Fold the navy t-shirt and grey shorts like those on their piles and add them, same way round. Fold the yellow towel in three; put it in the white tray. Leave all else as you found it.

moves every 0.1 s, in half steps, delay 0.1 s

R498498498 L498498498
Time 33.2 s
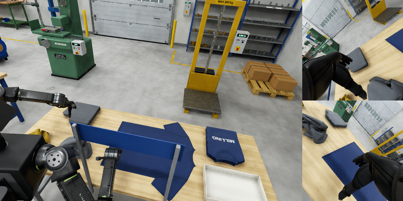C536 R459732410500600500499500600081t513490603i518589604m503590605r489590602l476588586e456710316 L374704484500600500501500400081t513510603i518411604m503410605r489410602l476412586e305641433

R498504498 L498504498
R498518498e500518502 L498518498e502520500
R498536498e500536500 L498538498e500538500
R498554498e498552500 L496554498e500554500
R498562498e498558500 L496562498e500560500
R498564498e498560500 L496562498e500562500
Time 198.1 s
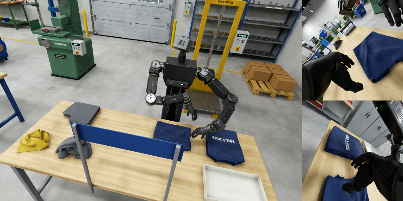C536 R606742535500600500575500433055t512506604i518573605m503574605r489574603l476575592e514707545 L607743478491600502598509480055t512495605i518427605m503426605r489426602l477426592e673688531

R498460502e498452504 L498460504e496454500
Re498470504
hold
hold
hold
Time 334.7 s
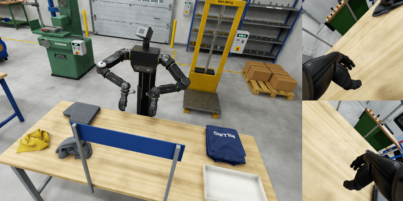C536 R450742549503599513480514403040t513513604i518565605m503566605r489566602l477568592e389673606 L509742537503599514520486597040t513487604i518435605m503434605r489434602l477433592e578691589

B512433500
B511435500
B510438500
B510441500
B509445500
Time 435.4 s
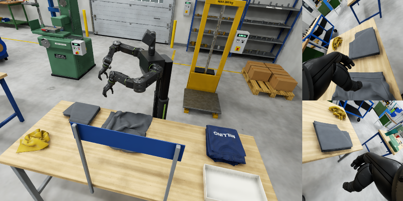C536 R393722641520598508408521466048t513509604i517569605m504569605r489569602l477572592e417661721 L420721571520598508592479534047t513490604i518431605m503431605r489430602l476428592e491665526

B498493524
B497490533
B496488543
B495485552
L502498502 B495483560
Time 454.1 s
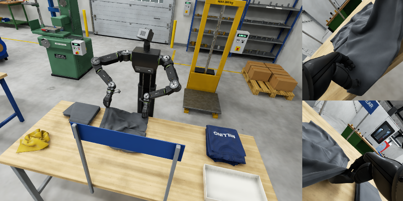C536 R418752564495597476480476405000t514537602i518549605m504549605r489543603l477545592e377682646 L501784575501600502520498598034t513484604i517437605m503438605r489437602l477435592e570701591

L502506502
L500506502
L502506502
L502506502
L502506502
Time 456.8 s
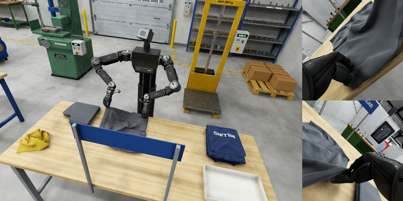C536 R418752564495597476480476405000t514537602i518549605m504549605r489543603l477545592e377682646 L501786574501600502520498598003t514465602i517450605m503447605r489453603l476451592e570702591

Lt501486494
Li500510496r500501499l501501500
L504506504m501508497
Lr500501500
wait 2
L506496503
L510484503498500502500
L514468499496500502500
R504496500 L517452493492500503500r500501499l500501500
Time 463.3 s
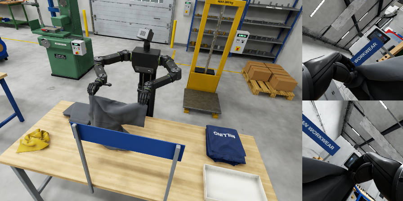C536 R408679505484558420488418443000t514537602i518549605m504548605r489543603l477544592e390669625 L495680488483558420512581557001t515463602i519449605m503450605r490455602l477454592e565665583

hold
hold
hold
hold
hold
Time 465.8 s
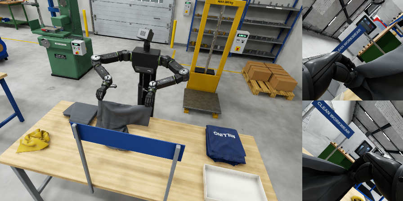C536 R413713537487581443483442421000t514537602i518549605m504548605r489543603l477544592e379673641 L506713524488581443516559579001t515463602i519449605m503451605r490455602l477454592e585671590

R512556551514500495500 L511554557516500497500
R510554549514500495500 L511556557514500497500
R510554549514500497500 L513556557514500497500
R512554549514498497500 L511556557514500497500
R512554551514500497500 L511554559514500497500e506514505
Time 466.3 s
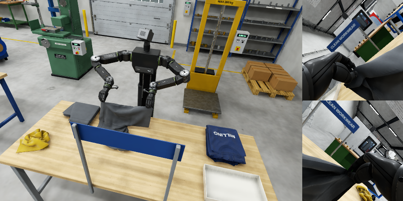C536 R415724546489586451482450415000t514537602i518549605m504548605r489543603l477544592e377676644 L508724535489587451517550585001t515463602i519449605m503451605r490455602l477454592e588675591

R512556551516500497500 L511554557514500497500
R512554551516500497500 L513554557514500495500
R512556551516500497500 L513556557516500495500
R512554551514500497500m500494498 L513556557514500497500r500501500
R511554553512500497500e497510510 L511556559514500497500
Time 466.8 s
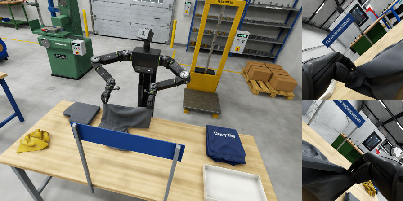C536 R417736556491591460481459411000t514537602i518549605m504548605r489543603l477544592e376679647 L510736546492591460518541589001t515463602i519449605m503451605r490455602l477454592e589678592

R511552553510500497500 L511554559512500499500
R511554555510500497500m500494497 L511554561510500499500
R513554555510500499500 L511554561508500499500e501528506
R513554557510500499500 L511554561508500497500e500526504
R513554557508500499500 L511552561508500497500e498526504
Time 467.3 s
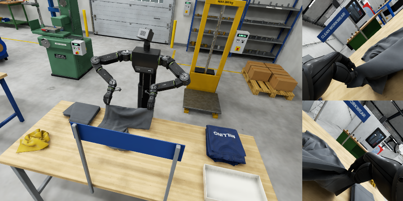C536 R419746566492594466481466408000t514537602i518549605m503548605r489543603l477544592e376682650 L512747558493594466519535592001t515464602i519449605m503451605r490456603l477454592e590684594

R513552557508500499500 L511552561510500499500e499526506
R513552557508500497500 L513552563510500499500
R513552557510500499500 L513552561508500499500
R513552557508500499500 L513554561508500499500
R513554557508500499500 L511554561508500499500
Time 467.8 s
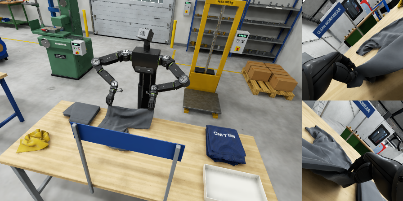C536 R422757577494596472480471406000t514537602i518549605m503548605r489543603l477544592e376686653 L514757570494596471519529594001t515464602i519449605m503451605r490456603l477454592e590690596

R513554557508500499500 L511554561508500499500
R511554555508500497500 L511554559508500499500e502546520
R511556555508500499500e504520504 L511556559508500499500e504546522
R511556553508500499500e506520501 L511556557508500499500e507552531
R512558551508500499500 L513558555508500499500l500501500e509552535
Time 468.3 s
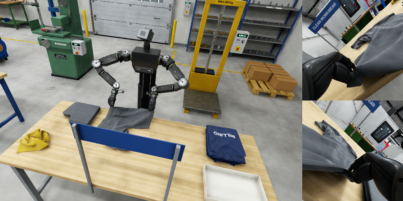C536 R424768588495597477480476405000t514537602i518549605m503548605r489543603l477544592e376691654 L516768581495597477519524595001t515464602i519450605m503451605r490456603l477454592e591699599

R512558549508500499500 L511558553508500499500e511554539
R510556545508500499500 L512556549508500499500e510552541
R508552541508500499500 L510552545508500499500e508550543
R507544533 L509544537e509540537
R506534527504500498500 L508536529504500498500e505532531
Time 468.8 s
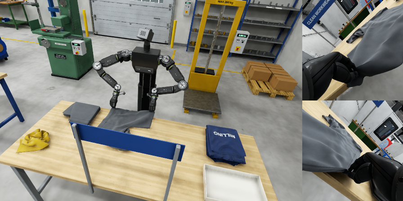C536 R426779596496598482480481404000t514537602i518549605m503548605r489543603l477544592e378695655 L518779590496598482519519596001t515464602i519450605m503451605r490456603l477455592e593709607

R505520516 L504522520
R503510510
hold
hold
hold
hold
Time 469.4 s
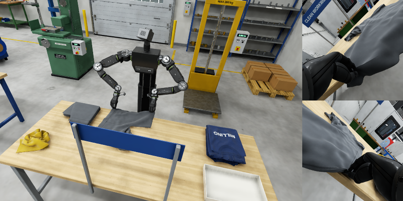C536 R426782598496598483479482404000t514537602i518549605m503548605r489543603l477544592e378697655 L519782592496598483520518596001t515464602i519450605m503451605r490456603l477455592e593711610

hold
L500500500
R500500500
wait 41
R502504504498498502500 L504506504498500502500
R503508508496498502500 L505512508496500502500e505512516
R503512512 L507516513494500501500e506518523
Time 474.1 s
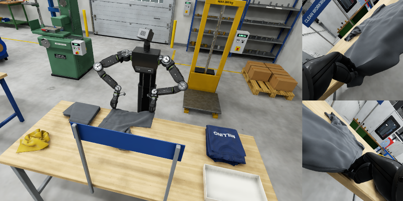C536 R426782598496598482480482404000t514537602i518549605m503548605r489543603l477544592e378697655 L519782592496598482520518596001t515464602i519450605m503451605r490456603l477455592e593712610

R503512512494500501500 L507518515e508520525
R501508510 L507514513
hold
L502502504498500500500
hold
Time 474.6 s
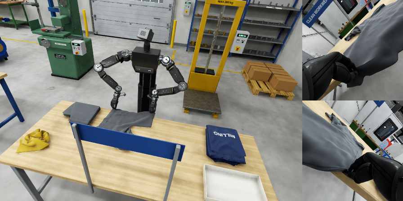C536 R426784599495598479480479404000t514537602i518549605m503548605r489543603l477544592e379699655 L520785594496598480520520596001t515464602i519450605m503451605r490456603l477455592e594714613

hold
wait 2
Rt501513494i499489496m501495498r500501500l500501500 Lt500487494i499511496m501505497r500499500l499498500
Rt500501498i500497498m500502499r500507500l499507501 Lt499498499i499503499m500500499r500493500l499493500
Rt499488502i500506500m500509500r500511500l499512500 Lt498511502i499495500m500493500r500487500l499491500
Rt499483502i500510500m500510500r500514500l500511500 Lt498516502i499492500m500492500r500490500l499490500
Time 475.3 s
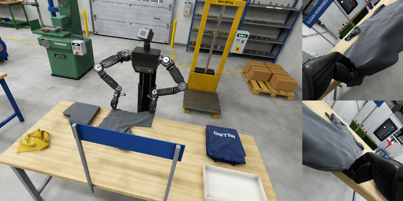C536 R426784599495598479480479404000t513536602i518549605m503549605r489547602l476548592e379699655 L520785594496598479520521596003t515465603i518449605m503449605r490452603l476451592e594715613

Rt499484503i500510501m500508501 Lt498515502i500492500m500493500r500492500l500493500
Rt500492501i500505500l501506500 Lt499508501l501493500
Li500499500
hold
hold
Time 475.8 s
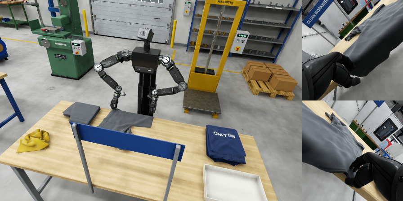C536 R426784599495598479480479404026t513520605i518559605m503559605r489559603l477560592e379699655 L520785594496598479520521596027t512481605i518441605m503441605r489441603l477439592e594715613

hold
hold
hold
hold
hold
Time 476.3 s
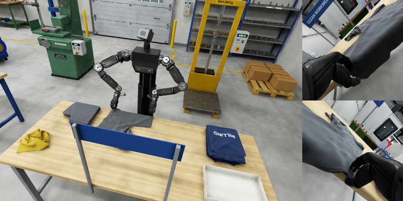C536 R426784599495598479480479404026t513520605i518559605m503559605r489559603l477560592e379699655 L520785594496598479520521596027t512481605i518442605m503441605r489441603l477439592e594715613

hold
hold
hold
hold
hold
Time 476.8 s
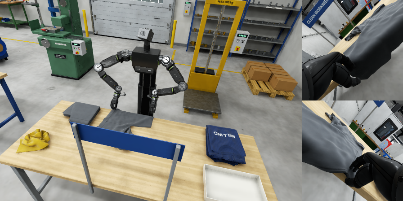C536 R426784599495598479480479404026t513520605i518559605m503559605r489559603l477560592e379699655 L520785594496598479520521596027t512481605i518442605m503441605r489441603l477439592e594715613

hold
hold
hold
hold
hold
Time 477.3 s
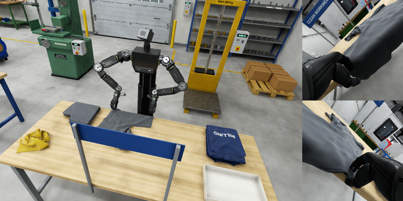C536 R426784599495598479480479404026t513520605i518559605m503559605r489559603l477560592e379699655 L520785594496598479520521596027t512481605i518442605m503441605r489441603l477439592e594715613

hold
hold
hold
hold
hold
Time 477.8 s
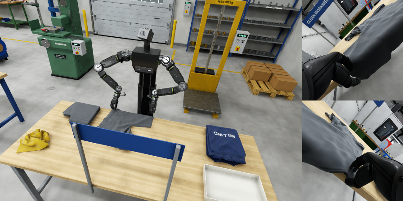C536 R426784599495598479480479404026t513520605i518559605m503559605r489559603l477560592e379699655 L520785594496598479520521596027t512481605i518442605m503441605r489441603l477439592e594715613

R501492508t500498500i500502500m500502500r500502500l500502500 L504486502t500501499i500498500m500498500r500498500l500498500e511498509
R503480514 L506472503e522496520
R504464518502500498500t500493500i500506500m500507500r500507500l500507499 L508452503t500506500i500493500m500494500r500493500l500494500e532494529
R504450518t500494500 L508436499502502500500e535490531
R505434508506500497500i500504500m500504500l500504500 L503422488506502499500e532486521
